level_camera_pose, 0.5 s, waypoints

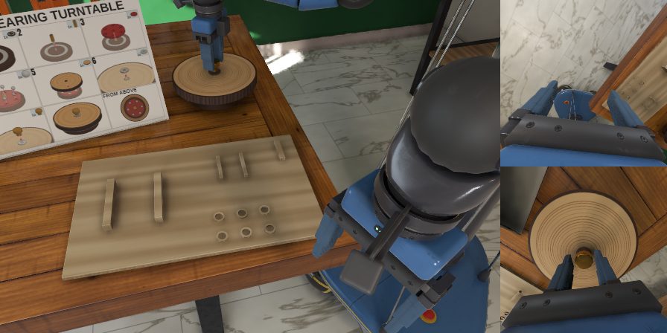R -99 488 879, 0 100 0, 39 0 92, 41. L 114 373 203, -13 99 2, -62 -10 78, 94. Base. Camera 584, -1 70 71, 100 1 0
R475622470500600500539500592041 L529593301487599502438490578094 B500500500

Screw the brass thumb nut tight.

R475622470500600500539500592001
